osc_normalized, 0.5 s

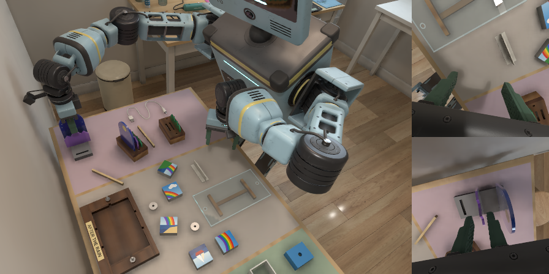R 657 -250 103, -1 0 -100, -17 -99 0, 23. L 305 93 112, 1 1 -100, 66 -75 0, 76. Base. Camera 779 495 813, -47 -48 -74, -77 63 9

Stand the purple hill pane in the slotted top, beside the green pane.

[0.000, -0.003, -0.209, 0.000, 0.000, 0.000, 0.58, 0.000, 0.000, 0.000, 0.000, 0.000, 0.000, -0.38, 0.000, 0.000, 0.000]
